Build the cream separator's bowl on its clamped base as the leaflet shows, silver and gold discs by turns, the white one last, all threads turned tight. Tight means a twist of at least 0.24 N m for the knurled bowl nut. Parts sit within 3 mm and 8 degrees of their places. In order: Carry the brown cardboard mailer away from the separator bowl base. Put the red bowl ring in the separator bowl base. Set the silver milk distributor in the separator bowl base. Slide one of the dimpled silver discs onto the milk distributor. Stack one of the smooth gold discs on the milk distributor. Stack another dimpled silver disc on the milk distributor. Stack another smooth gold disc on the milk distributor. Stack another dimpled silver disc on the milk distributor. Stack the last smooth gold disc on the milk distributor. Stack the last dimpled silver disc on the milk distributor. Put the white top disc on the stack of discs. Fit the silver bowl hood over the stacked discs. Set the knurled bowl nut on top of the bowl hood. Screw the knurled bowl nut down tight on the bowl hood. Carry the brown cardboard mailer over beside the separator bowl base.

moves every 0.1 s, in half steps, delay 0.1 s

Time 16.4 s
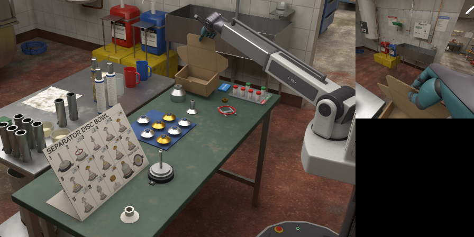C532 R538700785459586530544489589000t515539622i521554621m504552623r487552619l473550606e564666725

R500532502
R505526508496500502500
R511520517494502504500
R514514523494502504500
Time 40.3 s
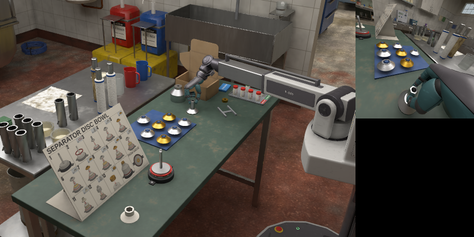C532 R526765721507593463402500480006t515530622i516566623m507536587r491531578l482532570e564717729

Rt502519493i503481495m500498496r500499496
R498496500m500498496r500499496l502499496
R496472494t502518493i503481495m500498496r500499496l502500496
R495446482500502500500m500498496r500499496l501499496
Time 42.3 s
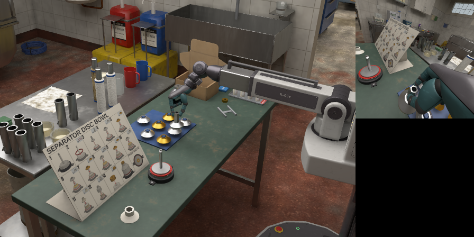C532 R503739640501593463400501499000t516533621i516564622m507532570r492528565l483531556e553695655

R473476400498508500500
R473476398500506500500
R471476398500506502500
R473476400498506502500
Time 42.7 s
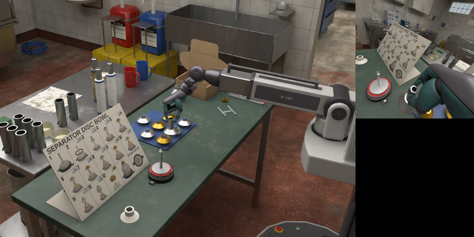C532 R497734617499593463400501504000t516533621i516564622m507532570r492528565l483531556e549691635

R473478400498506500500
R473478400500506500500
R473476402500508500500
R476482410498508500500
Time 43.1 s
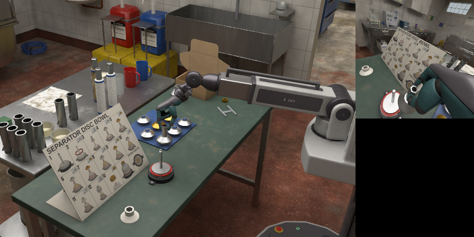C532 R490729595497593463400501509000t516533621i516564622m507532570r492528565l483531556e545687615

R483502435
R492520467500502502500
R497518490
hold
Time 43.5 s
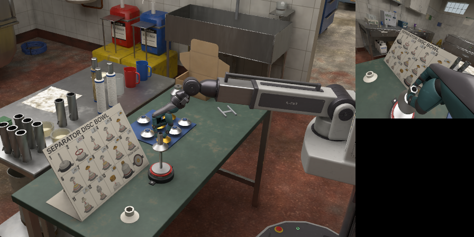C532 R487730582495593463401500513000t516533621i516564622m507532570r492528565l483531556e542687602

R500500502498500500500
hold
hold
R500500504
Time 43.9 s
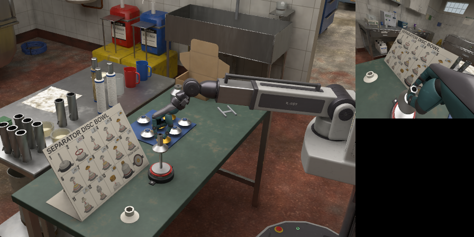C532 R487730582495593463401500513000t516533621i516564622m507532570r492528565l483531556e542688601

R500502506500498500500
hold
R500506504
R500512502
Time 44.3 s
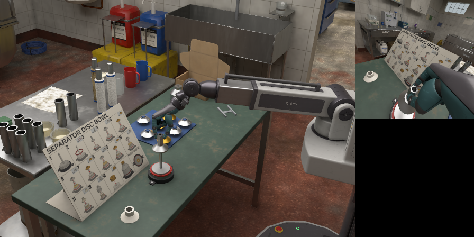C532 R487731583496593463401500512000t516533621i516564622m507532570r492528565l483531556e542688602

R500518502
R500522502
R500520504
R500512504
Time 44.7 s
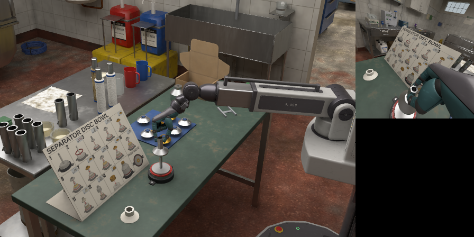C532 R487735582496593463401500512000t516533621i516564622m507532570r492528565l483531556e542691602

hold
hold
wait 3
R500498504
hold
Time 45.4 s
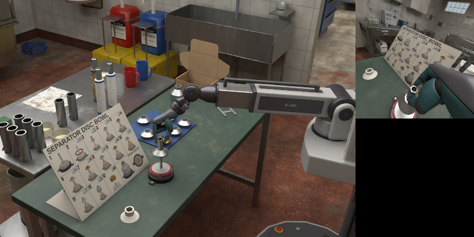C532 R487736583496593463401500512000t516533621i516564622m507532570r492528565l483531556e542692602

hold
hold
R500532504
R500566504
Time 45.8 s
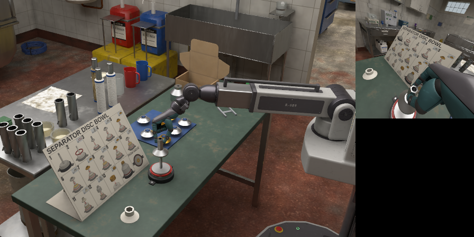C532 R487737583496593463401500512000t516533621i516564622m507532570r492528565l483531556e542692602

R500578502
R500574502
R500554502
R498528504
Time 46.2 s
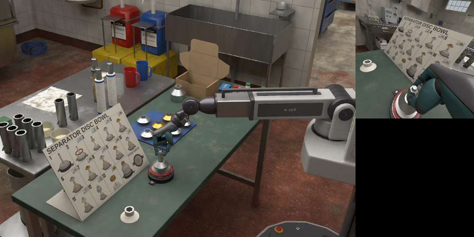C532 R487752583496593463401500512000t516532621i516564622m507532570r492528565l483531556e542705602

R500510504
hold
hold
Rt501514495i501486496r500501499
Rt500505499i500495499r500500499
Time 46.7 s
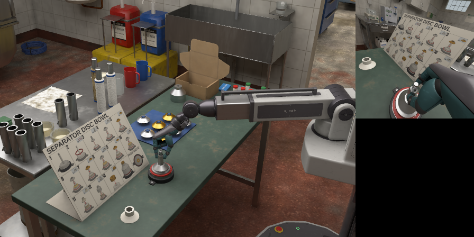C532 R487755583496593463401500512001t516532621i516564622m507532570r492528565l483531556e542708602

R498498502t500499500i501500500r500499500
Ri501501500r500499500
hold
Rt500500499i500501500
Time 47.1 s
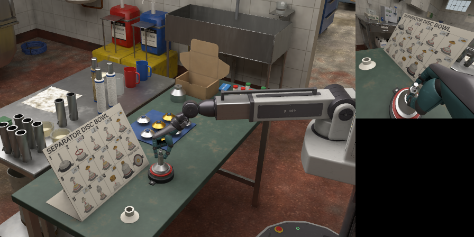C532 R487755583496593463401500512003t516530622i516565622m507532570r492527565l483531557e542708602

Rt500498499i500503500
Rt500491500i499508501m500500504r500501503l500499504
Rt500487501i499512501m500501507r499502506l499500505
Rt500487501i499514500m500500509r499502506l499501509
Rt499488500i499513499m500503510r500501505l500501508
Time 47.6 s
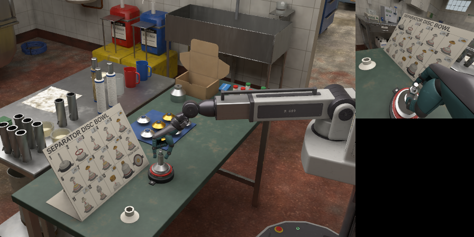C532 R487755583496593463401500512015t516522621i516573623m507532574r492528568l483530560e542708602

Rt500489500i500512499r500501503l500501505
Rt499489500i500512498m499503505r500501503
Rt500490500i500510498m499502504r499501503l500501502
Ri500505499l500501502
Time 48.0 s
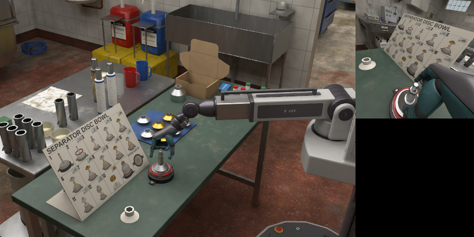C532 R487755583496593463401500512039t515508622i515590622m507535583r492530575l482532566e542708602

Ri500501500r500501502l500501502
Rl500500502
R500498502m500500501
R500492504
R501476514l500500502
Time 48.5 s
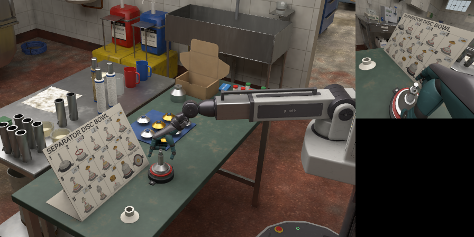C532 R487755583496593463401500512048t515501622i515594621m506536586r492531578l482532569e542708602

R502464530
R503480564500498500500
R505504595500496500500
R502518608500494500500
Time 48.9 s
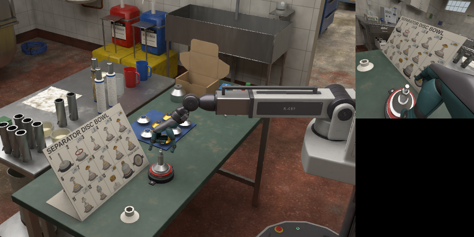C532 R488750590496593463401500511048t515501622i515594621m506536587r492531578l482532570e542704608

R499522606
R490524608500496500500
R480522607500496500500
R471520604500496500500
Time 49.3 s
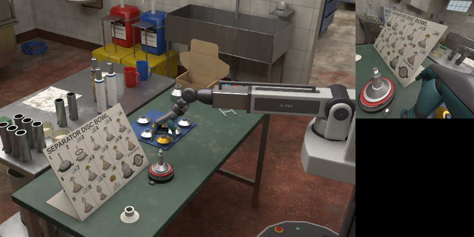C532 R488755613497593462400500508048t515501622i515594621m506536587r492531578l482532571e541708628

R465520602500496500500
R459520601
R453518597502498500500
R453516593502496500500
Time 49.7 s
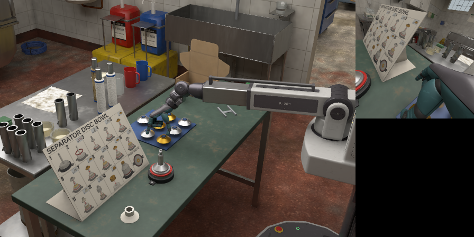C532 R481759635498592462400500505048t515501622i515594621m506536587r492531578l482532571e533712649

R456514585
R465512570500498500500
R477508548
R488504525
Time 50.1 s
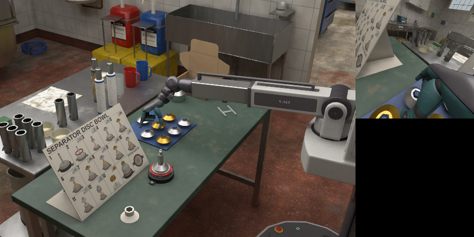C532 R472762653500593462400501502048t515501622i515594621m506536587r492531578l482532571e522715665

R495502508
hold
hold
hold
hold
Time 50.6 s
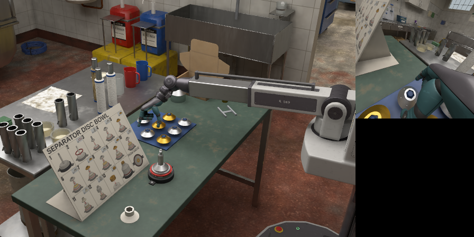C532 R470763656500593462400500502048t515501622i515594621m506536587r492531578l482532571e520715668

R502500500
hold
R500500500
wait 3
R496508500500512500500
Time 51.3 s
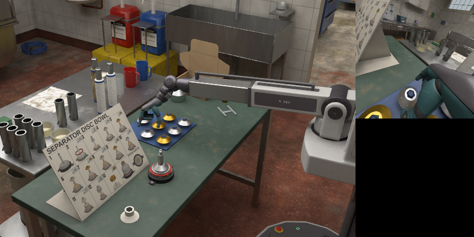C532 R470763656500593462400500502048t515501622i515594621m506536587r492531578l482532571e521715668

R492520499500524500500
R494532500500520500500
R498540502500510500500
R498538502
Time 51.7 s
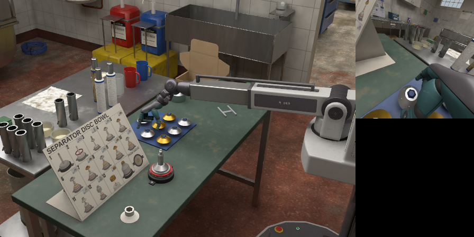C532 R469766656496593463401501513048t515501622i515594621m506536587r492531578l482532571e522719665

R498530500
R500516500
hold
R500500502
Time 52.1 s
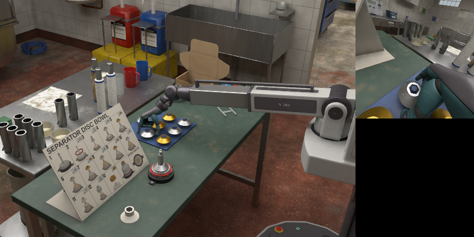C532 R469774656495593463401500515048t515501622i515594621m506536587r492531578l482532571e522724664

R500500502
Rt500501500i500498500
Rt500505500i500495501
R500500502
Rt500504500i500494501
Rt500503500i500497500
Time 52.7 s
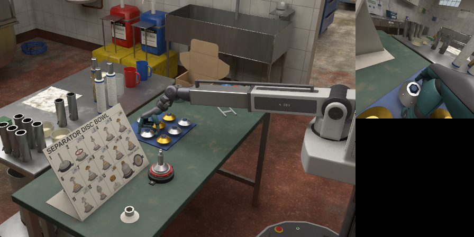C532 R469774656495593463401500515043t515505622i515590622m506536587r492531578l482532571e522724664

Ri500496500
Rt500499500i500493500
Rt500502500i500490501m500499497r500499497l501500498
Ri500493501m500498496r500499496l501500497
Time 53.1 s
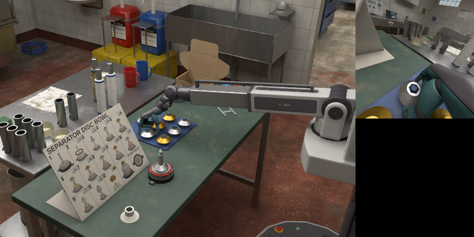C532 R469774656495593463401500515040t515506622i515586622m506536587r492531578l482532571e522724664

Rt500505500i500493500r500499496l501499497
Ri500493500m500499497r500499497l501500498
Rt499506500m501500497r500499497l501500498
Rt499505500r500500497l501500498
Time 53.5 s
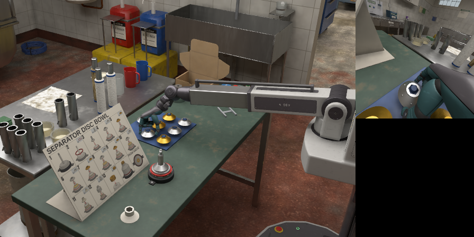C532 R469774656495593463401500515039t515505622i515584623m506534582r492530574l482531567e522724664

Rt499504500l501500499
Ri501495501r500500499l501500501
Rt500503500m500500501r500500501
R502494500i500495500m499500502l500500502
R502470496500502500500t500505500i500493500
